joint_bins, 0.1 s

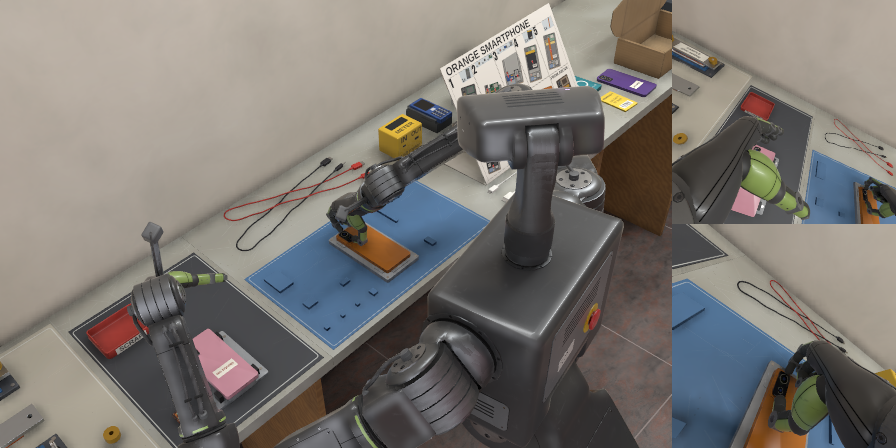R joints 85 50 -106 107 42 -62 86, 528 -220 19, 1 3 -100, 98 -19 0, 20, tips 17 22 107, 17 70 108, 6 45 64, -10 43 57, -22 41 52. L joints 47 41 -17 103 69 -86 79, 541 192 228, 3 -83 -56, -88 -29 38, 96, tips 15 12 123, 21 -106 124, 4 -106 125, -13 -107 122, -28 -104 102. Torso joints 434. Base. Camera -269 730 1148, 49 -57 -66, -80 -60 -8

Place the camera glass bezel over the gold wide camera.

128 128 128 128 128 128 128 14 128 128 128 128 128 128 128 128 128 128 128 128 128 128 128 128 128 128 128 128 128 128 255 128 128 128 128 128 128 128 128 128 128 128 128 128 128 128 128 128 128 128
